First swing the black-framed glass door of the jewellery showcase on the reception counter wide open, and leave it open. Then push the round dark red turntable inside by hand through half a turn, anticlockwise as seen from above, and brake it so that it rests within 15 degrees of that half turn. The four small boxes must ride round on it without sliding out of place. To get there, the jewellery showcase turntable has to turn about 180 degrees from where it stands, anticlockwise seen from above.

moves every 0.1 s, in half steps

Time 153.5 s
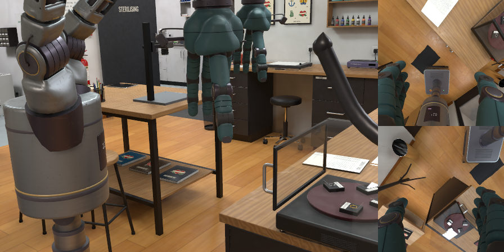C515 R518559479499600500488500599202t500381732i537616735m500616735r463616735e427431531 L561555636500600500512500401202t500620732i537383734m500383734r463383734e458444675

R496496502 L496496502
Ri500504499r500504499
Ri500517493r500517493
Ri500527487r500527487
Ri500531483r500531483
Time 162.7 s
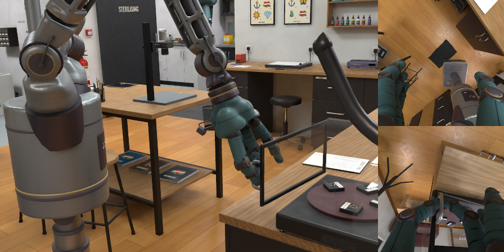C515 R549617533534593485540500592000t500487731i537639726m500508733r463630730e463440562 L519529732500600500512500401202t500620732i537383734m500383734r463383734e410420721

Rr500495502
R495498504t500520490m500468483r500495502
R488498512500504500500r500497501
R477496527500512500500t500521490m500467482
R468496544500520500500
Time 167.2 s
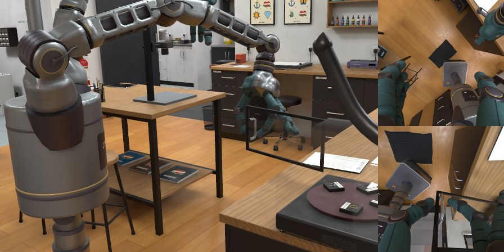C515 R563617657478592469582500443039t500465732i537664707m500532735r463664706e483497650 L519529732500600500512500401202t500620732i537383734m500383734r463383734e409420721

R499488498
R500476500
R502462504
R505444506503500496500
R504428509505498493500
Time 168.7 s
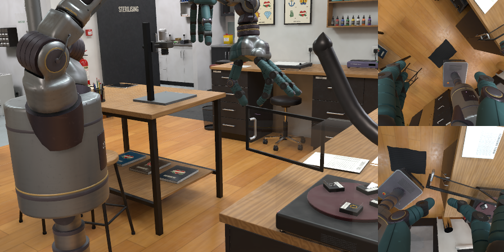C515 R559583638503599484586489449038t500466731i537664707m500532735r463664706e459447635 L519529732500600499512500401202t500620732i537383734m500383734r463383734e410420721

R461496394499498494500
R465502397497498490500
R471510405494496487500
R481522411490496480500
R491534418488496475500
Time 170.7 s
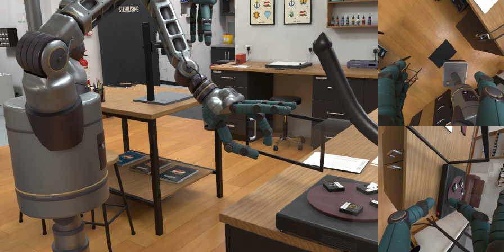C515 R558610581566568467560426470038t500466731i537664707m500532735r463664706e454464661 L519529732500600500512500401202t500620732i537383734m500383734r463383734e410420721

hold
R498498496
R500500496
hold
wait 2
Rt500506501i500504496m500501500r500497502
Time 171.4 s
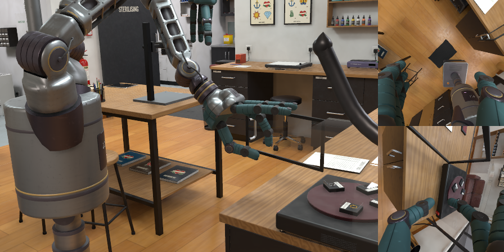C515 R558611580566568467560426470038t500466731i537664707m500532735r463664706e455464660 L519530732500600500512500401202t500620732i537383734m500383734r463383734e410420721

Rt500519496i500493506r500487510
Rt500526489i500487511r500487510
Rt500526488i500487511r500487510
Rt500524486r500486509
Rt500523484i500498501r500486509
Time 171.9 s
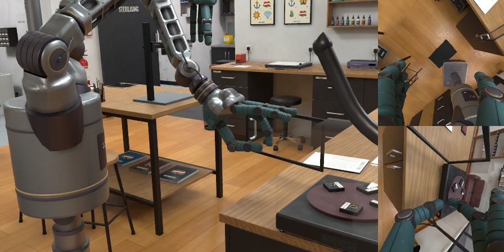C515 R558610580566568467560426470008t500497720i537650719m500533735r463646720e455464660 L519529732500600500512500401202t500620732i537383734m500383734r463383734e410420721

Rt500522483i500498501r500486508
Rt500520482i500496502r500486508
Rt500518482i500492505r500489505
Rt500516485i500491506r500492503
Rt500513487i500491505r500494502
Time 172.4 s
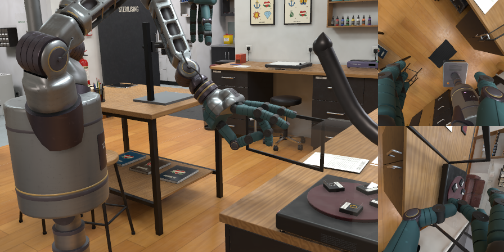C515 R558610580566568467560426470000t500527693i537641724m500533735r463626730e455464660 L519529732500600500512500401202t500620732i537383734m500383734r463383734e410420721

Rt500512488r500494502
Rt500512484i500496502r500494502
Rt500509484i500495502r500494501
Rt500506489i500495502r500495501
Rt500503492i500495502m500497499r500495501
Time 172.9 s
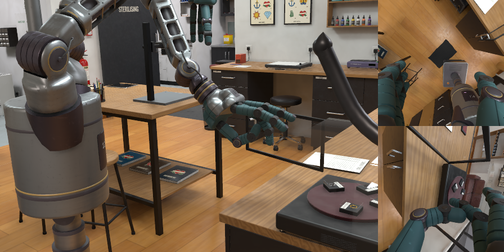C515 R558610580566568467560426470000t500540675i537631729m500537735r463617733e455464660 L519529732500600500512500401202t500620732i537383734m500383734r463383734e410420721

Rt500502494i500495502r500494501
Rt500502494i500495502r500494501
R503504496t500502494i500495502r500495501
R511516495500498500500t500502494i500496501r500495501
R525536492t500501494i500496501r500495501
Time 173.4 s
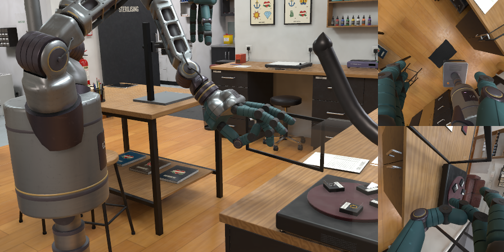C515 R559612580566568467561426470000t500541670i537624732m500537735r463609734e457466660 L519529732500600500512500401202t500620732i537383734m500383734r463383734e410420721

R537554489500496500500t500501495i500496501r500495500
R548568485500496500500t500501495i500495501
R556572483502494499500t500501496i500495501
R566562476502494499500i500495501
R572550469502494499500i500495501
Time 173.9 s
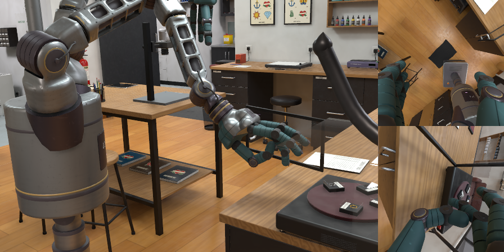C515 R573629577567568469562426472000t500541665i537616733m500535735r463604734e472481656 L519530732500600500512500401202t500620732i537383734m500383734r463383734e409420721

R582532462i500495501e563544442
R588518457502496499500i500495501e560536432
R589510454502496499500i500495500e556528428
R586506453502496499500i500496500
R575504459i500496500
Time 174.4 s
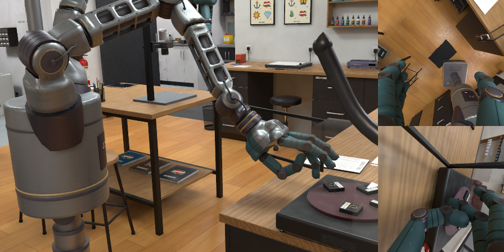C515 R595636567567568471563427474000t500542664i537608734m500535735r463604734e486489640 L519530732500600500512500401202t500620732i537383734m500383734r463383734e409420721

R565502464i500496500
R547502473501498497500
R529504481
R513506491m500498500
R502510495m500495500
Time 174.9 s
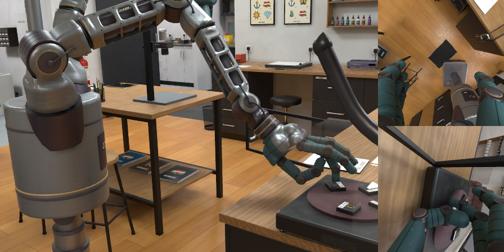C515 R607637562568568472563427474000t500542664i537604734m500537735r463604734e492493631 L519529732500600500512500401202t500620732i537383734m500383734r463383734e409420721

R497512495m500492500
R495512494t500500499m500489499
R489510492m500487497
R482510491501504502500m500486496
R474510488502506504500m500486496
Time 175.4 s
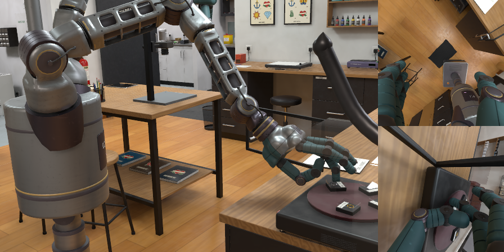C515 R606638562569566471561425474000t500542663i537604734m500538735r463604734e491495633 L519529732500600500512500401202t500620732i537383734m500383734r463383734e410420721

R464510486502508504500m500486496
R454510478500512504500
R444510472500514504500
R439510466503516505500m500490499
R437512457503516505500m500492500e499502503
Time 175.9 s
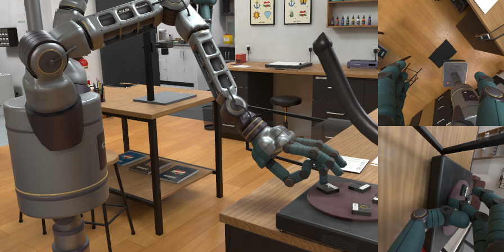C515 R595638558567566466558425470000t500542663i537604734m500535733r463604734e489495639 L519530733500600500512500401202t500620732i537383734m500383734r463383734e410420721

R441512449503516505500m500494501e502504499
R447512441503516505500m500494502
R457510434503516505500
R467510432503514505500m500491500
R474510433501512506500m500488498
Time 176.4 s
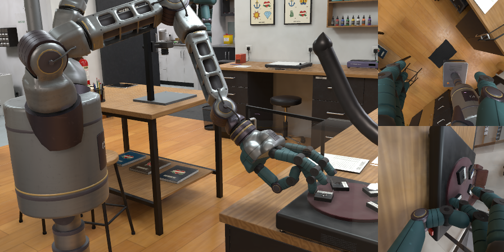C515 R584638544563566458554425462000t500542663i537604734m500538737r463604734e489495638 L519529732500600500512500401202t500620732i537383734m500383734r463383734e410420721

R480508436503512505500m500486496
R487508446503510505500m500486496
R489508454503508505500
R490508467502506504500
R490508476
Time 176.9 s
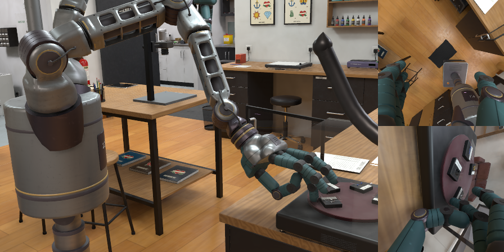C515 R582638532559566454552425459000t500542663i537604734m500539736r463604734e492495632 L519529732500600500512500401202t500620732i537383734m500383734r463383734e410420721

R491506487502504504500
Rm500486496
hold
hold
R491504495
R489500496
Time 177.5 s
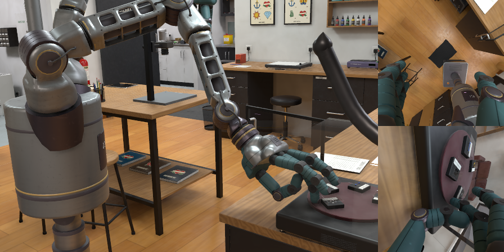C515 R582638531559566454552425459000t500542663i537604734m500540736r463604734e492495631 L519529732500600500512500401202t500620732i537383734m500383734r463383734e410420721

R489496496
R489490501m500486496
R486486513502500504500m500486496
R486484531501496502500m500487496
R493486555501492502500m500490498e483490533
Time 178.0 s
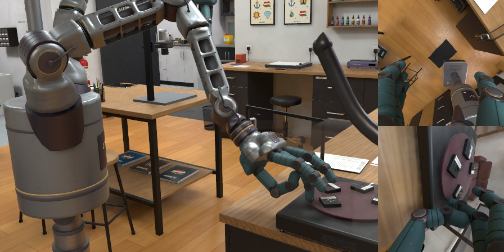C515 R580636533558568455554426459000t500541663i537604734m500529733r463604734e491491632 L519529732500600500512500401202t500620732i537383734m500383734r463383734e409420721

R503488574500490500500m500498501
R521492588500488500500t500501499m500503502
R537496589500484500500m500504501
R558498576500482500500
R570498561500482500500m500501500
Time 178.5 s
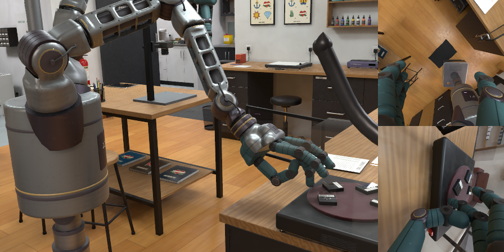C515 R587635554563567462558426466000t500541662i537604734m500533734r463604734e486491641 L519529732500600500512500401202t500620732i537383734m500383734r463383734e410420721

R578500542503482501500
R577502525502484499500
R563504507502486499500
R543508501502490499500
R522506496
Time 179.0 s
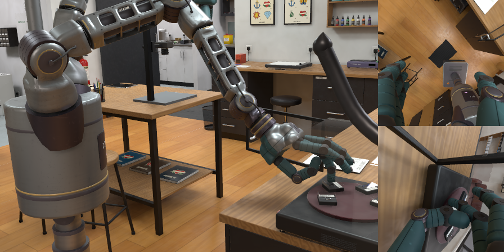C515 R605637561566568469563427473000t500542662i537604734m500534734r463604734e490493634 L519530732500600500512500401202t500620732i537383734m500383734r463383734e409420721

R506508495
R499510494502498499500m500497500
Rm500494500e508518494
R490508494m500491500
R483508493501502502500m500490499
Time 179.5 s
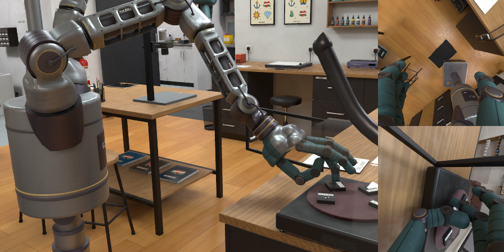C515 R606638562568567471562426474000t500542662i537604734m500539736r463604734e491495633 L519529732500600500512500401202t500620732i537383734m500383734r463383734e409420721

R471506487501506502500m500488498
R464506482501508502500m500486496
R453508476501510502500m500486496
R447508470502514504500m500486496
R439510463502516504500
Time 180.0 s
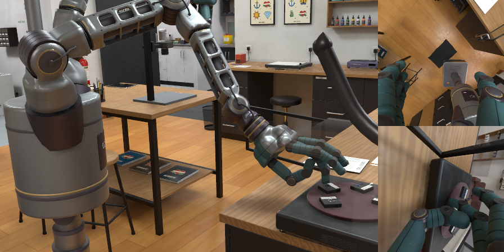C515 R597637559567566467559425471000t500542662i537604734m500533734r463604734e489494638 L519529732500600500512500401202t500620732i537383734m500383734r463383734e410420721

R440510456502516504500m500489498
R443512448503516505500m500491499
R449510442503514505500m500493500
R457510434503514505500m500494501
R465510433502514504500m500494501
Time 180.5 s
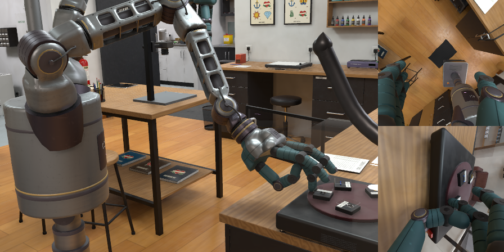C515 R585637547563566460555425464000t500542662i537604734m500534735r463604734e488494638 L519529732500600500512500401202t500620732i537383734m500383734r463383734e410420721

R474510433502514504500
R481508438502510504500m500491499
R487506446503510505500m500487496e516504465
R491506453503508505500m500487496e515506471
R493506468502506504500e511504477
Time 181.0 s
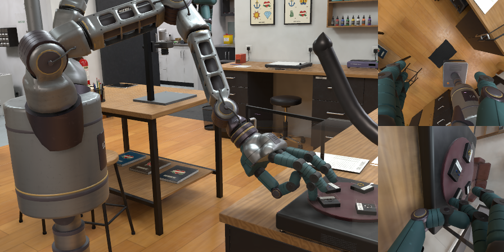C515 R582638533559567455553426459000t500542662i537604734m500537736r463604734e491494633 L519529732500600500512500401202t500620732i537383734m500383734r463383734e410420721

R491508478m500486496
R489508487
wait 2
R491506495
hold
R490506494
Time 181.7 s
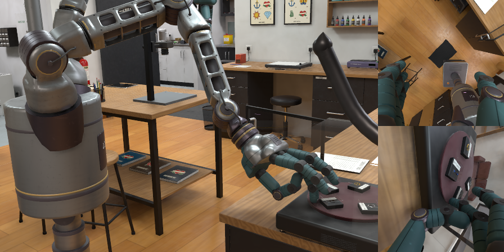C515 R582638531559567454552425459000t500542662i537604734m500537736r463604734e492495631 L519529732500600500512500401202t500620732i537383734m500383734r463383734e410420721

R490506489
R492504484
R493504481
R494504478m500486496
R495504476m500486496
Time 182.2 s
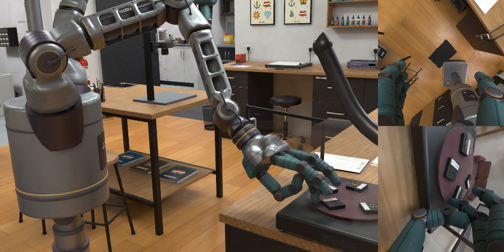C515 R582637528559567454552425459000t500542662i537604734m500536735r463604734e493494628 L519529732500600500512500401202t500620732i537383734m500383734r463383734e409420721

R495502476m500486496
R496502478m500486496
R494504483
R493504486501504502500
hold
